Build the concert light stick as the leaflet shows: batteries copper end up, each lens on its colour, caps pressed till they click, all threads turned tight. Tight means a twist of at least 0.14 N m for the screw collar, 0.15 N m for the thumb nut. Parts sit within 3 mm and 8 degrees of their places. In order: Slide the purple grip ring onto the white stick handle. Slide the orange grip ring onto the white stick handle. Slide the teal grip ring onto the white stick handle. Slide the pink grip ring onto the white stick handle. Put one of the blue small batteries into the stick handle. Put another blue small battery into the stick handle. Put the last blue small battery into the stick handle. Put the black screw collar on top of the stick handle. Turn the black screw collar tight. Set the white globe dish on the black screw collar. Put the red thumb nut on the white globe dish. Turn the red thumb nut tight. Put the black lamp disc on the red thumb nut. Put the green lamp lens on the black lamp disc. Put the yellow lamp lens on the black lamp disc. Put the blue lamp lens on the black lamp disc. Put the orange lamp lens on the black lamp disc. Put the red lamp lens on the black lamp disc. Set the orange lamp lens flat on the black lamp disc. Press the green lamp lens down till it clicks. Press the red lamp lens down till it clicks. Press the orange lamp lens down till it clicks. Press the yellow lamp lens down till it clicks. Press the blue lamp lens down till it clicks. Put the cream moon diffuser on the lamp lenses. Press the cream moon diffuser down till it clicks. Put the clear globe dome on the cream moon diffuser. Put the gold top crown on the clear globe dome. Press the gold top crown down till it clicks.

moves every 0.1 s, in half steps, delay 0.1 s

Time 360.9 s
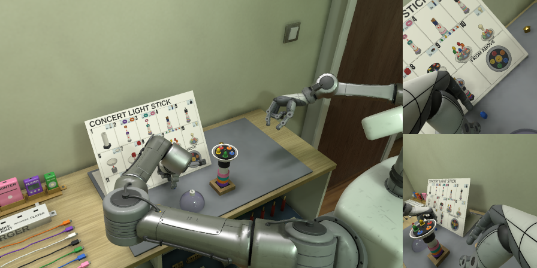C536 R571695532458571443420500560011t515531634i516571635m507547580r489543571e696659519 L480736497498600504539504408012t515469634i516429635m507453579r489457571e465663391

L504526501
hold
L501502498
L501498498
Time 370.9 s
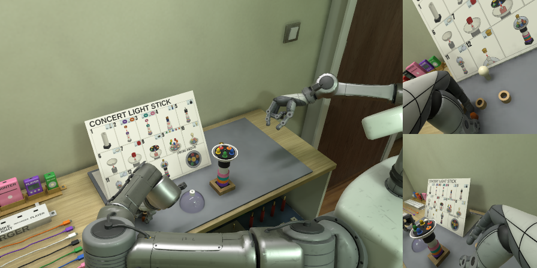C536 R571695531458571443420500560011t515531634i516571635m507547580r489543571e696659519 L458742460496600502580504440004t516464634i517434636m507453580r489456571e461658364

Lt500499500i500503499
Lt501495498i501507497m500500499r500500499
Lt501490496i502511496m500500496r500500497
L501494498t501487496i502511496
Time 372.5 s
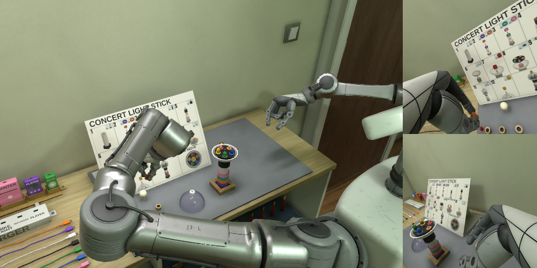C536 R571695531458571443420500560011t515531634i516571635m507547580r489543571e696659519 L465695463496600503585505447001t516462634i518439635m507451568r489454561e462637365

L584476553500494500500
L586490554500494500500
L588496555500494500500
L588498555500496500500
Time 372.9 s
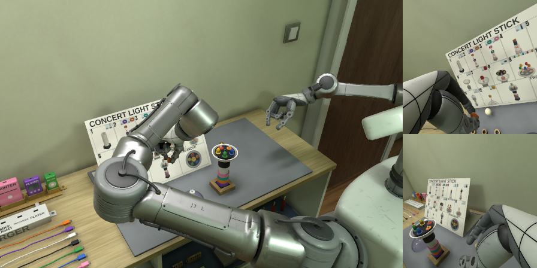C536 R571695532458571443420500560011t515531634i516571635m507547580r489543571e695659519 L482689475496600502587505452001t516462634i518439635m507451568r489454561e465634384

L586500554500496500500
L587498552500496500500
L587498552500494500500
L586498554
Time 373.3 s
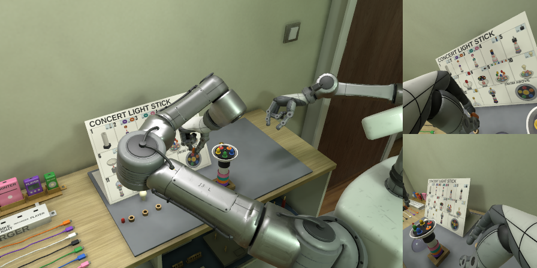C536 R571695532458571443420500560011t515531634i516571635m507547580r489543571e696659519 L501689488496600502589505455001t516462634i518439635m507451568r489454561e473633406

L588500555500496500500e564488588
L585500551501494498500e571478582
L581502550503494499500e570484573
L571510543502496501500e568482562
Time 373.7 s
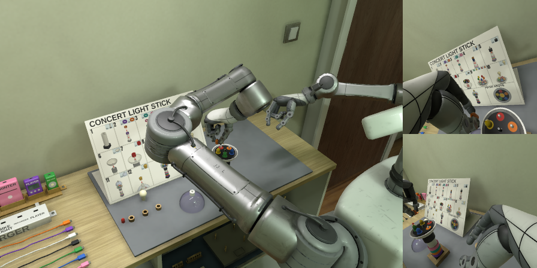C536 R571695532458571443420500560011t515531634i516571635m507547580r489543571e696659519 L520689500496600501591504459001t516462634i518439635m507451568r489454561e487630425

L540524523500496500500e546492540
L513530505
L500522496503498499500
hold
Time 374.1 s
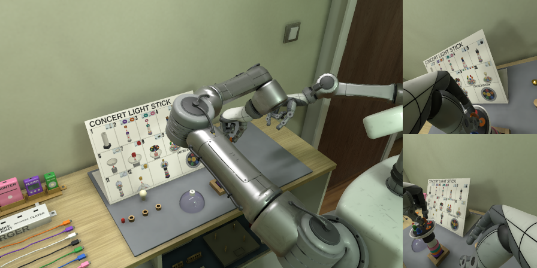C536 R571695532458571443420500560011t515531634i516571635m507547580r489543571e695659519 L530694507495600501592505462001t516462634i518439635m507451568r489454561e496629435

hold
hold
L498500499496500499500
L494504498494500498500
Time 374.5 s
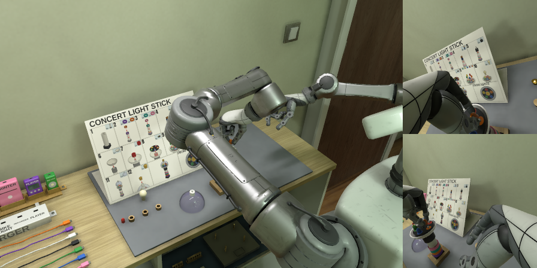C536 R571695532458571443420500560011t515531634i516571635m507547580r489543571e696659519 L530695506496600502593505462001t516462634i518439635m507451568r489454561e496629435

L494510498496500499500
L497516497
L501516496t502488496r500499499
L501514496
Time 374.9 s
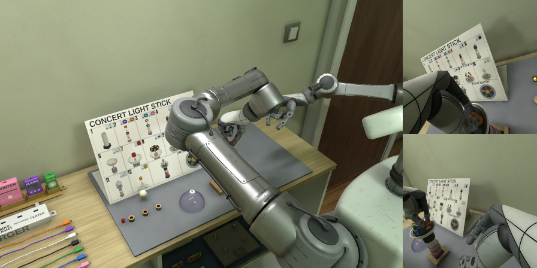C536 R571695532458571443420500560011t515531634i516571635m507547580r489543571e695659519 L529697507497600499593503462001t516462634i518439635m507451568r489454561e496631435

hold
L499502497
hold
hold
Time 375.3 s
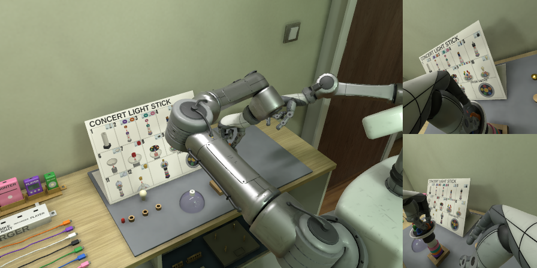C536 R571695532458571443420500560011t515531634i516571635m507547580r489543571e696659519 L529699507497600499593503462000t517462634i518439636m507451568r489453560e496632435

L499498497500502500500t502492498i501508498
Lt500497499i500503499
L500496496500502500500t500501500i500500499
L501496496500504500500i500500499
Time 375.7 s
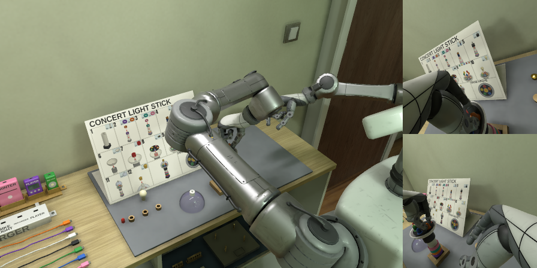C536 R571695532458571443420500560011t515531634i516571635m507547580r489543571e695659519 L529699507497600499592503462001t517462634i517438636m507451568r489453560e496632435

L501496498500504500500t500501500i500499500
L497492497500504500500i500499500
L488476491t500503500i500497500
L477458482500504500500t499506500i499493500m500501503r500501503
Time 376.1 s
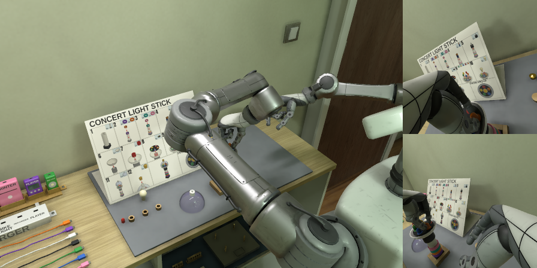C536 R571695532458571443420500560011t515531634i516571635m507547580r489543571e695659519 L529699507496600499591503459004t516464634i517436635m507451568r489453560e496631435

L451454465500508500500m500502505r500503506
L427462451502510501500m500501508r500503508
L411476443503512499500t500501500r500502507
L409490442501512498500m500500505r500500505
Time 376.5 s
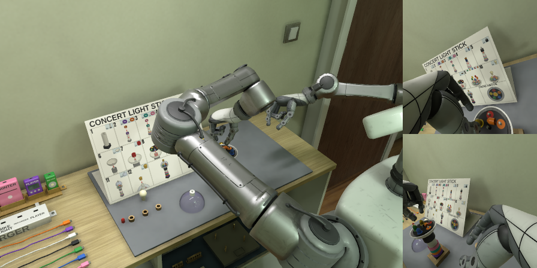C536 R571695532458571443420500560011t515531634i516571635m507547580r489543571e695659519 L519690500496600499589503454012t515469634i517430635m507453573r489456566e487626424

L409498442500512500500m500501503r500500503
L409498442500510500500m500500502
L407498441500510500500m500499502
L407498441500512500500
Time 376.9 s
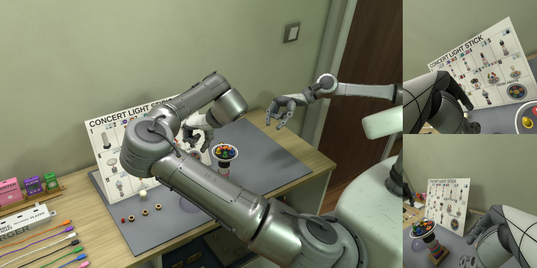C536 R571695532458571443420500560011t515531634i516571635m507547580r489543571e696659519 L499689488496600500584503447012t515470634i517429636m507454578r489457571e473626403

L407498441500512500500
L409498442500510500500
L409500442500510500500
L407502441502512501500
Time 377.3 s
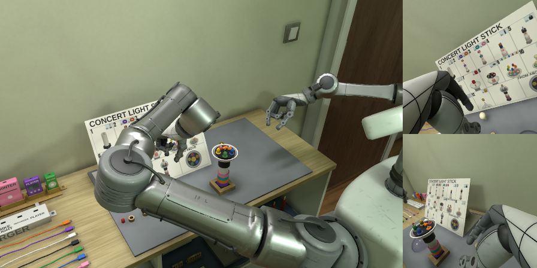C536 R571695531458571443420500560011t515531634i516571635m507547580r489543571e696659519 L479689476497600501579503439012t515470634i517429636m507453580r489457571e466628380

L407508441502512501500
L411514443500512500500
L415528444500512500500
L419542448503514499500
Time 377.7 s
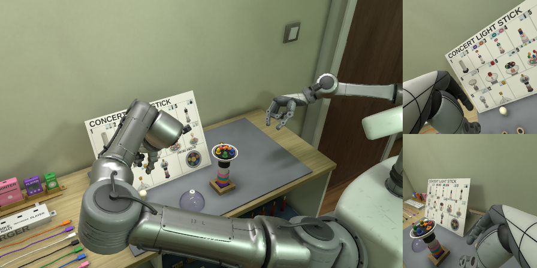C536 R571695531458571443420500560011t515531634i516571635m507547580r489543571e696659519 L459691463496600501573503432012t515470634i517429636m507453580r489457571e464631359

L428560454503516499500
L440576461502516501500
L455590471502514501500e497530481
L470598479502514501500
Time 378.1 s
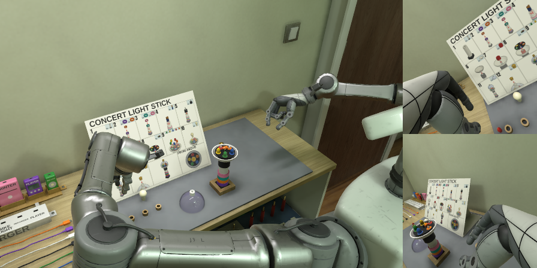C536 R571695531458571443420500560011t515531634i516571635m507547580r489543571e696659519 L443704454497600502565504424012t515470634i517429636m507453580r489457571e464636347

L484600487502514501500
L492598493502512501500
L499578497502508501500
L501554498500506500500
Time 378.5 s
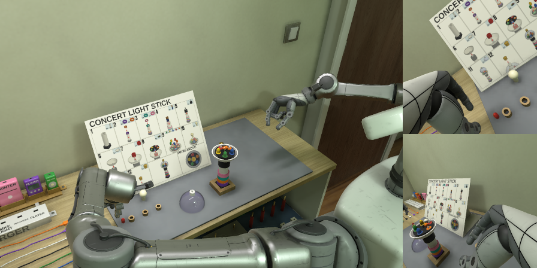C536 R571695531458571443420500560011t515531634i516571635m507547580r489543571e696659519 L438726451497600503557504418012t515470634i517429636m507453580r489457571e463644347

L503526499
hold
L503498499
hold
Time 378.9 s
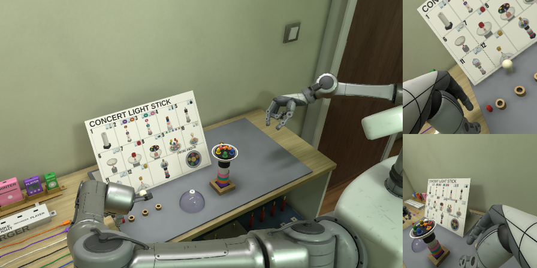C536 R571695531458571443420500560011t515531634i516571635m507547580r489543571e696659519 L438733450497600503555504416012t515470634i517429636m507453580r489457571e462648348

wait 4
L502498501
hold
L503498499
hold
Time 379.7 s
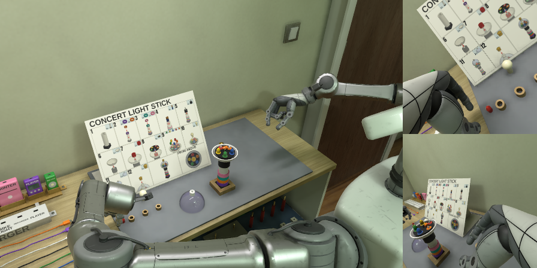C536 R571695531458571443420500560011t515531634i516571635m507547580r489543571e696659519 L438733451497600503555504416012t515470634i517429636m507453580r489457571e462648349

L506500507
L512508520
L516518530
L518528531
